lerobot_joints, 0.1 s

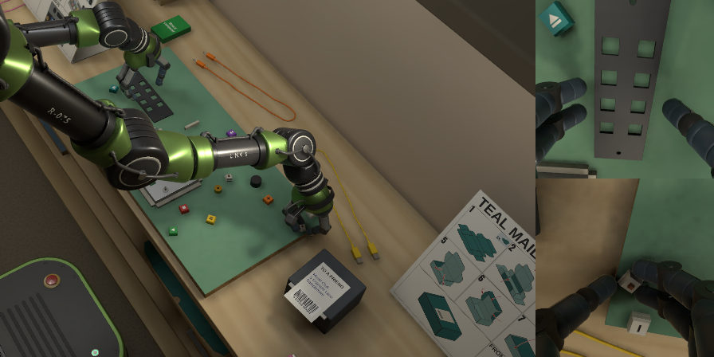R joints 10 24 48 -41 -58 -101, 601 -376 37, 0 0 -100, -32 95 0, 13, tips 0 -15 146, 12 15 147, -12 15 147. L joints -11 -1 86 -10 -45 -165, 513 150 55, 0 0 -100, 100 -1 0, 60, tips 0 39 145, 12 -38 146, -12 -38 147. Torso joints 804. Base. Camera -6 -851 1215, 42 42 -80, 80 -60 10
{"right_j1.pos": 10.1, "right_j2.pos": 24.2, "right_j3.pos": 48.5, "right_j4.pos": -41.4, "right_j5.pos": -58.2, "right_j6.pos": -100.7, "right_grip.pos": 10, "right_thumb_x.pos": 0.0, "right_thumb_y.pos": -15.3, "right_thumb_z.pos": 145.5, "right_index_x.pos": 11.5, "right_index_y.pos": 14.6, "right_index_z.pos": 146.6, "right_middle_x.pos": -11.5, "right_middle_y.pos": 15.0, "right_middle_z.pos": 146.7, "left_j1.pos": -11.0, "left_j2.pos": -1.2, "left_j3.pos": 85.6, "left_j4.pos": -9.7, "left_j5.pos": -45.1, "left_j6.pos": -165.0, "left_grip.pos": 48, "left_thumb_x.pos": 0.0, "left_thumb_y.pos": 39.3, "left_thumb_z.pos": 145.5, "left_index_x.pos": 11.5, "left_index_y.pos": -37.9, "left_index_z.pos": 146.4, "left_middle_x.pos": -11.5, "left_middle_y.pos": -38.2, "left_middle_z.pos": 146.6, "t1.pos": 804.2, "forward.pos": 0.0, "left.pos": 0.0, "turn_left.pos": 0.0}

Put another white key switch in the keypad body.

{"right_j1.pos": 10.1, "right_j2.pos": 24.3, "right_j3.pos": 48.3, "right_j4.pos": -41.5, "right_j5.pos": -58.1, "right_j6.pos": -100.7, "right_grip.pos": 0, "right_thumb_x.pos": 0.0, "right_thumb_y.pos": -12.9, "right_thumb_z.pos": 145.6, "right_index_x.pos": 11.5, "right_index_y.pos": 8.4, "right_index_z.pos": 146.7, "right_middle_x.pos": -11.5, "right_middle_y.pos": 8.8, "right_middle_z.pos": 146.8, "left_j1.pos": -11.0, "left_j2.pos": -1.1, "left_j3.pos": 85.5, "left_j4.pos": -9.7, "left_j5.pos": -45.1, "left_j6.pos": -165.0, "left_grip.pos": 48, "left_thumb_x.pos": 0.0, "left_thumb_y.pos": 39.5, "left_thumb_z.pos": 145.5, "left_index_x.pos": 11.5, "left_index_y.pos": -38.3, "left_index_z.pos": 146.5, "left_middle_x.pos": -11.5, "left_middle_y.pos": -38.7, "left_middle_z.pos": 146.4, "t1.pos": 804.1, "forward.pos": -0.1, "left.pos": 0.0, "turn_left.pos": 0.0}
